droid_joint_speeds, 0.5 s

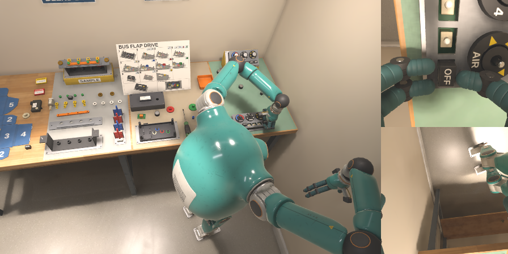R joints 2 132 20 126 -49 75 62, 290 -301 245, 0 0 -100, -93 36 0, 126, tips 0 -75 146, 12 74 147, -12 74 147. L joints 80 56 -75 113 -99 88 147, 410 175 40, 3 11 -99, 28 95 11, 20, tips 0 20 130, 12 -17 131, -12 -17 130. Torso joints 485. Base. Camera -433 -336 1217, 30 46 -83, 89 -44 8

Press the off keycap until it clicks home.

[0.00, 0.00, 0.00, 0.00, 0.00, 0.00, 0.00, 0.00, 0.000, 0.000, 0.000, 0.000, 0.000, 0.000, 0.000, 0.000, 0.000, -0.06, 0.06, 0.11, 0.01, 0.14, -0.13, -0.07, 0.85, 0.000, 0.000, 0.000, 0.000, 0.000, 0.000, 0.000, 0.000, 0.000, 0.000, 0.000, 0.000, 0.000]
